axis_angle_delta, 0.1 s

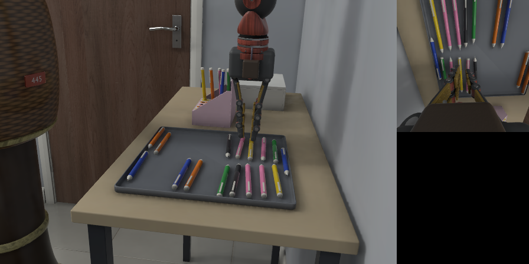R 688 126 68, 0 4 -100, -97 -23 -1, 14. Base. Camera 893 -656 347, -36 87 -34, 92 39 2

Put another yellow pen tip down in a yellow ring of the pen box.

position: 1.4 -1.1 -0.7; rotation: -0.95 0.09 0.29 2.6
base: 0.0 0.0 0.0
